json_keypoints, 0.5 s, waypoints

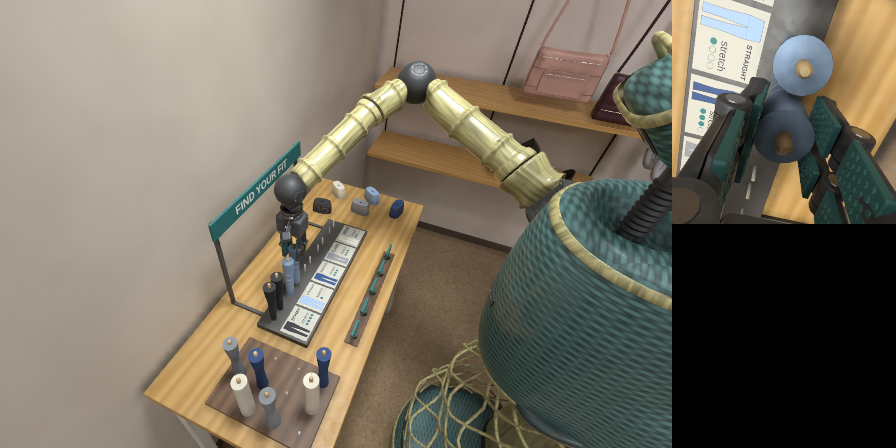R 746 -89 185, 0 0 -100, 100 -8 0, 33. Camera 413 579 963, 21 -71 -67, -95 -32 4
{"arm": {"points": [746.1, -88.7, 305.2, 719.9, -86.5, 185.1, 773.1, -90.7, 185.3]}}

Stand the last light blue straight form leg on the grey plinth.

{"arm": {"points": [745.9, -88.8, 284.1, 729.0, -87.3, 164.1, 763.6, -90.0, 164.2]}}
